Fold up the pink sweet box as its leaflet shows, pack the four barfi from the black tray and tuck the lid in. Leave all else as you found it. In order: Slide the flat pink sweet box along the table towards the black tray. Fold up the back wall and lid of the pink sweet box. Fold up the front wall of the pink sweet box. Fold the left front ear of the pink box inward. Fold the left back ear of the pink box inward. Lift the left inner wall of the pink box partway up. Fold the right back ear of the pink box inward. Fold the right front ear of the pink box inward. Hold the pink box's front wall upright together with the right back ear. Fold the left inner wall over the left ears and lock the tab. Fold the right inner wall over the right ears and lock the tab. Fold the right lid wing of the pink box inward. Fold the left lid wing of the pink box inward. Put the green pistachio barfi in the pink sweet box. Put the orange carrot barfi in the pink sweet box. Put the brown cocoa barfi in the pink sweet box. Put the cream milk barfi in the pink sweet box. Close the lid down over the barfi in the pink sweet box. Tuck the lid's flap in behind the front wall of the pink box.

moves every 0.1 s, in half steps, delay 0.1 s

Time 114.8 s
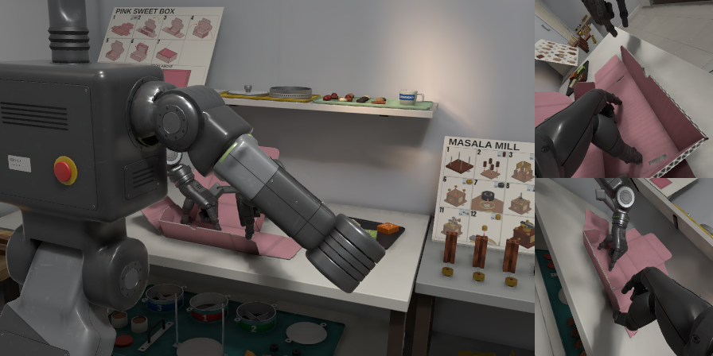C515 R487610548498596527471473592022t515521624i515573626m506544575r490540566l478539560e529579446 L455629596502600504409501541070t515512623i515397624m506457574r490460566l479461560e360568586

R504566494498488508500 Lt503496501
R507550518495492514500
R514524537495494516500
R516506537497496514500
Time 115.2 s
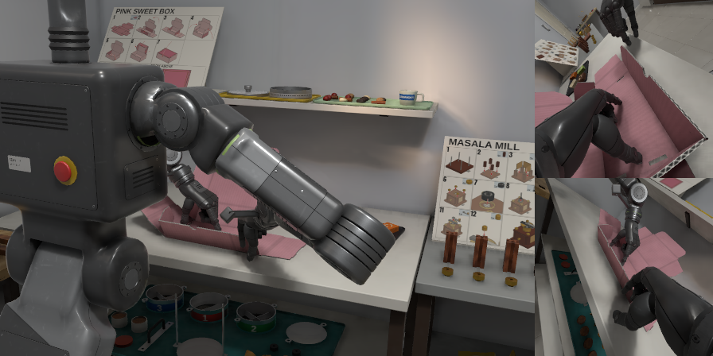C515 R488622547489596526465472589022t515521624i515573626m506544575r490540566l478539560e531574442 L455629596502600504409501541070t515512623i515397624m506457574r490460566l479461560e360568586

R513498525500498508500
R503498510
hold
hold
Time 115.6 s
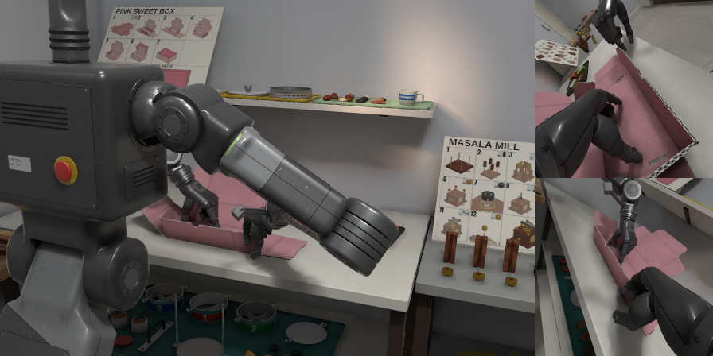C515 R490622551484595525465471589022t515521624i515572626m506544575r490540566l478539560e534572446 L455628596502600504409501541070t515512623i515397624m506457574r490460566l479461560e360568587

R498498502
hold
R496498504
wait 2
Ri500501500
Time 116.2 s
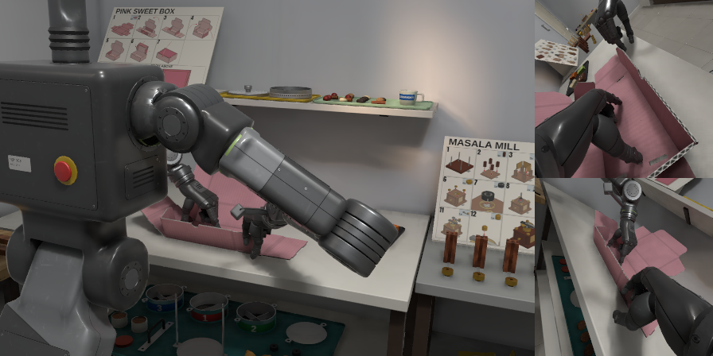C515 R489622551484595525465471589022t515521624i515572626m506544575r490540566l478539560e533573446 L455628596502600504409501541070t515512623i515397624m506457574r490460566l479461560e360568586

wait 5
R509490523498496508500
R517482545497492514500
R516480563497482514500
R502486566495470514500
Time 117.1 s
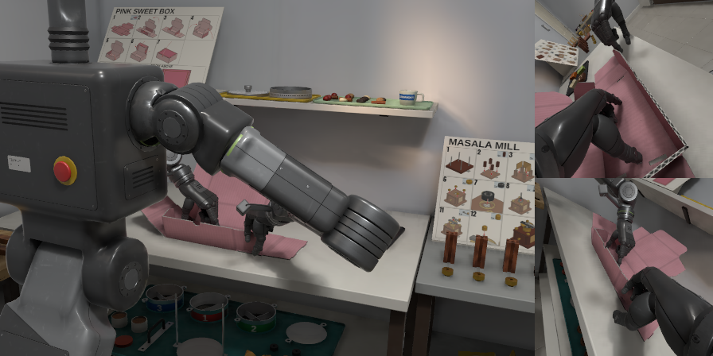C515 R491620555479595524464470588022t515521624i515572626m506544575r490540566l478539560e535572450 L455628596502600504409501541070t515512623i515397624m506457574r490460566l479461560e360568586

R489490561493462512500i499502499
R479492555492462508500
R472496540494464500500i499503500 Lt503496501
R466500534494466492500i499504501
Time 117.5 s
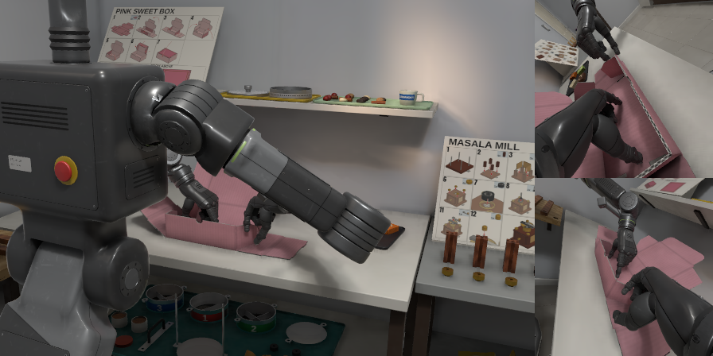C515 R490618567467593513447470579021t515521624i515570624m506544575r490540566l478539560e535576467 L455628596502600503409501541070t515512623i515397625m506457574r490460566l479461560e360568586

R462504526495466486500
R461508524495466482500
R463510516495466484500
R463510508495466484500
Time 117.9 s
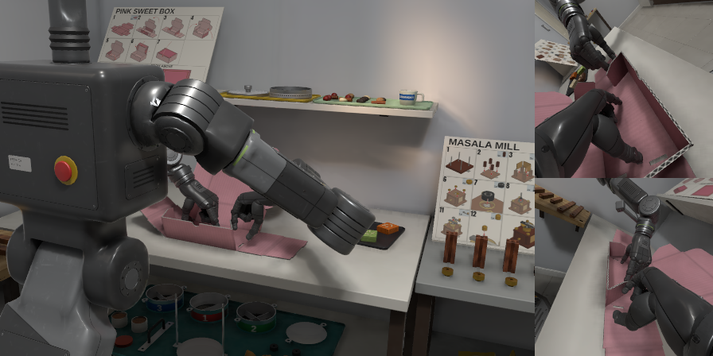C515 R483619572473596503427477565023t515521624i514573625m506544575r490540566l478539560e531579483 L455628596502600503409501541070t515512623i516397625m506457574r490460566l479461560e360568587

R464510500491470481500
R464508494489476479500
R476504495491486483500
hold
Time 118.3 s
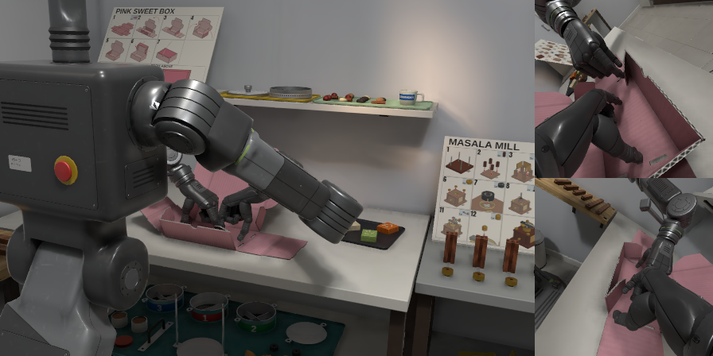C515 R477621572485599492413491549023t515521624i514573625m506544575r490540566l478539560e528578494 L455628596502600503409501541070t516512623i516397625m506457574r490460566l479461560e360568587

R500496502
R506492508502504502500i501500500
R521474525510514505500i501499500 Lt502496500
R534458538516524509500
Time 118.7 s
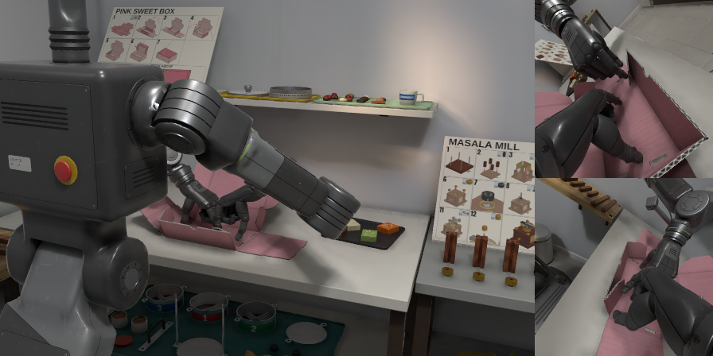C515 R476621573488599491412494547023t515521624i515574625m506544575r490540566l478539560e528577496 L455628596502600503409501541070t516512623i516397625m506457574r490460566l479461560e360568587

R536448530516530507500 Li500512502
R533448512514534503500
R532446498512536501500 Lt503496501
R533448492508536498500 Lt502496501
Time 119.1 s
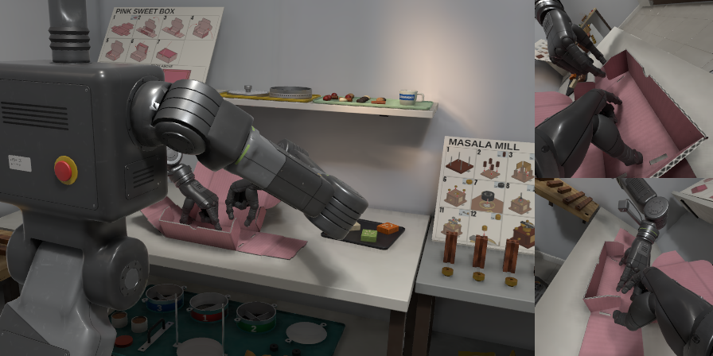C515 R483611578484599504423485563022t515521624i515573625m506544575r490540566l478539560e531575491 L455628596502600503409500541070t516512622i516396624m506457574r490460566l479461560e360568587

R523460491506538498500
R510476495504538498500 Li500512503
R500486498502536498500 Lt502496501
R496488500502536498500
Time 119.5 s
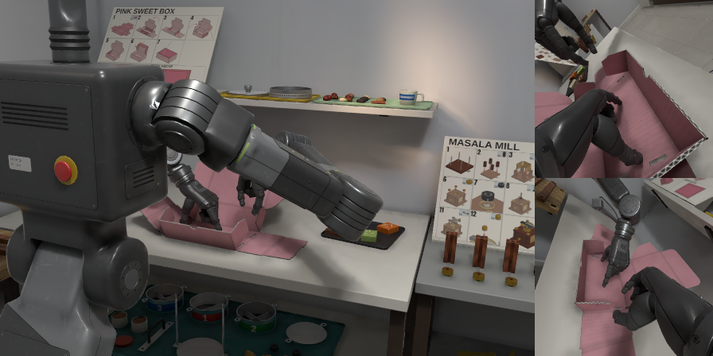C515 R488603577487598512442483580022t515521624i515573625m506544575r490540566l478539560e536572482 L455628596502600503409501541070t515512622i515397624m506457574r490460566l479461560e360568587

R496490500502538498500 L492518500
R496492498502538498500
R496494498500538498500
R496494498500536498500e490514503
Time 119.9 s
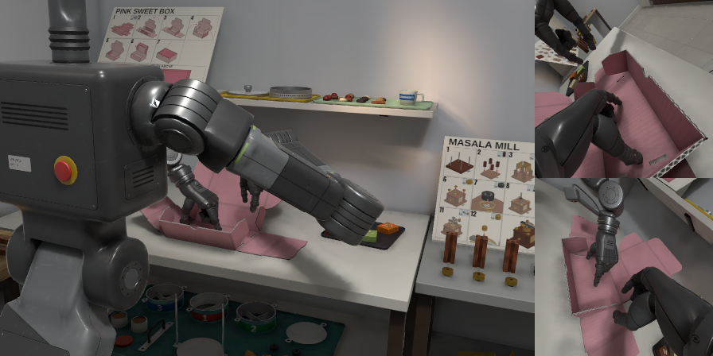C515 R488602577492598516465482592022t515521624i515573625m506544575r490540566l478539560e535574479 L455628596502600503409501541070t515512622i515397624m506457574r490460566l479461560e360568587

R494494498500536500500 Lt502496501
R492494498500538500500
R494496496498538498500 Li501512503
R494496496498538498500
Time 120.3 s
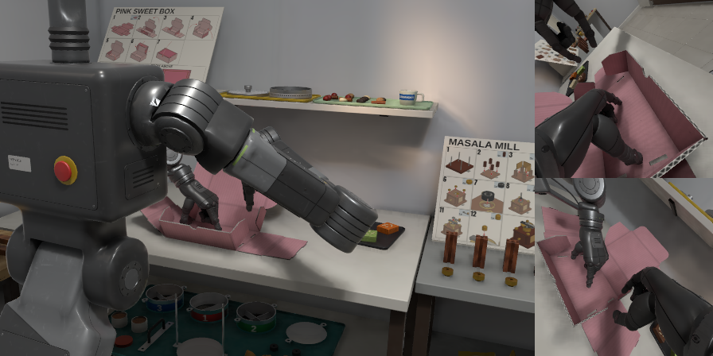C515 R487601576497598518489482598022t515521624i515573625m506544575r490540566l478539560e532578480 L455628596502600503409501541070t515512622i515397624m506457574r490460566l479461560e360568587

R492496494498538500500
R490496493496538500500
R490498491496538500500
R492498492496534500500
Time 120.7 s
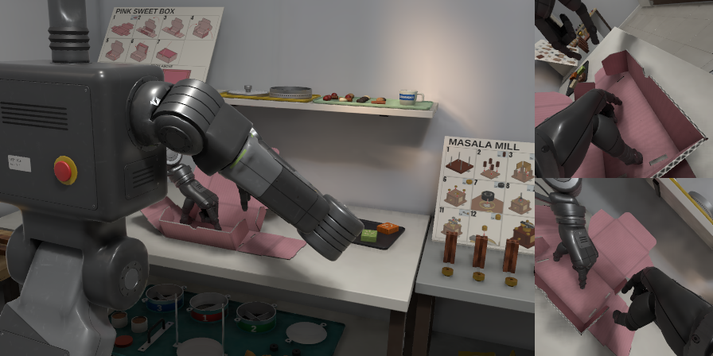C515 R486600575502599516516484597022t515521624i515573625m506544575r490540566l478539560e527584485 L455628596502600503409501541070t515512622i515397625m506457574r490460566l479461560e360568587

R494500494496522502500
R496498498498508500500
Lt501496501
hold
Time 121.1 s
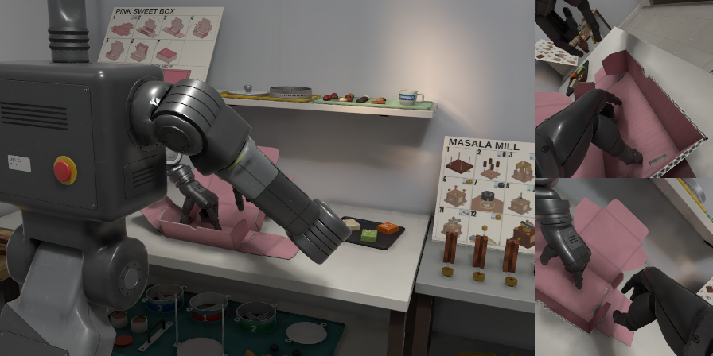C515 R485600573504599514532486594022t515521624i515573625m506544575r490540566l478539560e523587488 L455628596502600503409501541070t515512622i515397624m506457574r490460566l479461560e360568587

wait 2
R500500502
R502502502
Lt501496500
hold
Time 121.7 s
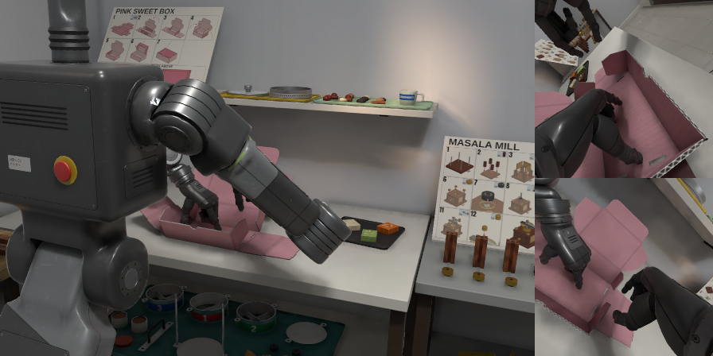C515 R485600573505599513532486594022t515521624i515573625m506544575r490540566l478539560e523587489 L455628596502600503409501541070t515512622i515397625m506457574r490460566l479461560e360568587

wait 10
Lt502497501
Li501512503
hold
hold
hold
hold
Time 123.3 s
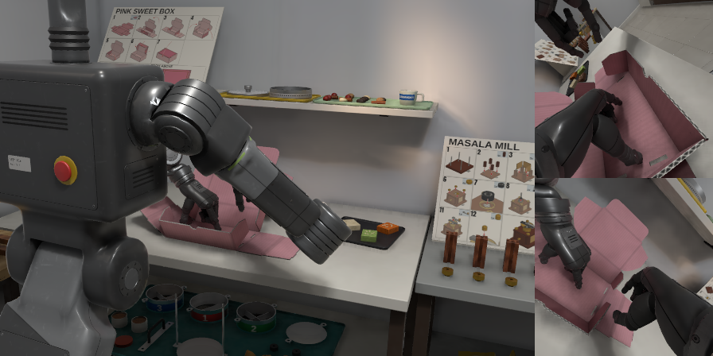C515 R486600573505599514532486594022t515521624i515573625m506544575r490540566l478539560e523587488 L455628596502600503409501541069t516512622i515397625m506457574r490460566l479461560e360568587

hold
hold
hold
hold
hold
hold
hold
hold
hold
Lt502497500
hold
hold
hold
Lt503497501
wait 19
Li501511502
hold
hold
hold
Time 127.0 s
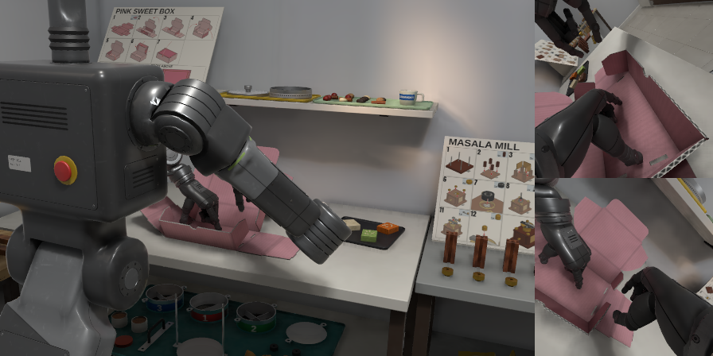C515 R486600573505599514532486594022t515521624i515573625m506544575r490540566l478539560e523587488 L455628596502600503409501541070t516512622i515397624m506457574r490460566l479461560e360568587

hold
hold
hold
hold
hold
hold
hold
hold
hold
hold
hold
hold
hold
hold
hold
hold
hold
hold
hold
hold
Li500511503
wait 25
Li501511503
hold
Li501511502
